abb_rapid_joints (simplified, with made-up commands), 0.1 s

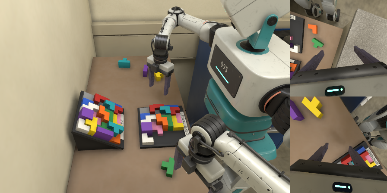R joints 80 71 -83 138 86 -90 29, 307 -260 71, 0 1 -100, -60 80 1, 87. L joints 96 72 -85 131 99 -97 80, 329 282 138, 0 0 -100, -34 94 0, 128. Torso joints 380. Base. Camera 526 560 778, -13 -73 -67, -99 17 1
T_ROB_R: MoveAbsJ [80.1,71.4,-83.0,137.6,86.3,-90.3,29.5], v10, fine, tool0;
T_ROB_R: g_MoveTo 86.8;
T_ROB_L: MoveAbsJ [96.0,72.0,-85.0,131.5,98.6,-96.8,80.1], v10, fine, tool0;
T_ROB_L: g_MoveTo 128.0;
Set_torso [380.4];
Set_base [0.0,0.0,0.0];

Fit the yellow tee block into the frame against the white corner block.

T_ROB_R: MoveAbsJ [78.9,81.6,-82.0,137.7,86.6,-89.2,28.9], v500, fine, tool0;
T_ROB_L: MoveAbsJ [96.1,72.0,-85.0,131.5,98.6,-96.9,80.2], v10, fine, tool0;
Set_base [-0.1,0.0,0.0];
